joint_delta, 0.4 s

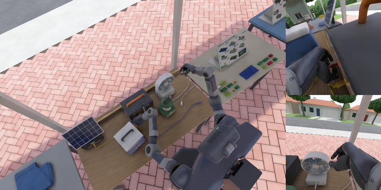R joints 49 66 -20 92 47 -90 34, 581 -367 368, 43 41 -80, 87 -43 25, 0, tips 15 35 125, 16 58 125, 6 43 74, -10 40 66, -22 39 60. L joints -3 57 -54 50 -7 -97 125, 662 131 50, 41 7 -91, -15 -98 -14, 11, tips 18 -29 106, 17 -66 107, 6 -43 74, -10 -40 66, -22 -39 59. Torso joints 551. Base. Camera 122 294 1426, 43 -25 -87, -67 -74 -13

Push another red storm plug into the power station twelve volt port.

R500500500499500501500501t500500500i500500500m500500500r500500500l500500500 L530496483594507430486501t500500500i500500500m500500500r500500499l500500499 B500500500
